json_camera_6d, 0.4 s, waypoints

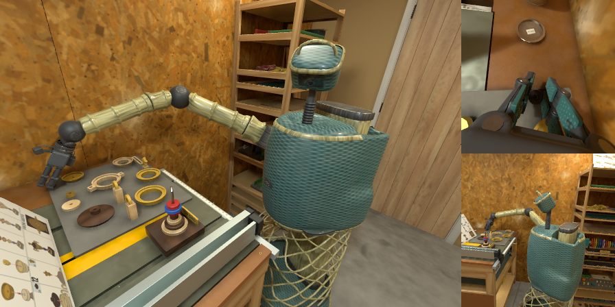R -734 111 834, -51 85 10, -48 -38 79, 24. Base. Camera 1401, 4 -91 -41
{"arm": {"position": [-0.734, 0.111, 0.834], "rotation": [-0.716, -0.355, -0.601, -0.475, -0.382, 0.792], "gripper": 0.024}, "base": [0.000, 0.000, 0.000]}

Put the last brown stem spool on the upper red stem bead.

{"arm": {"position": [-0.612, 0.065, 0.762], "rotation": [-0.678, -0.324, -0.660, -0.555, -0.362, 0.749], "gripper": 0.000}, "base": [0.000, 0.000, 0.000]}
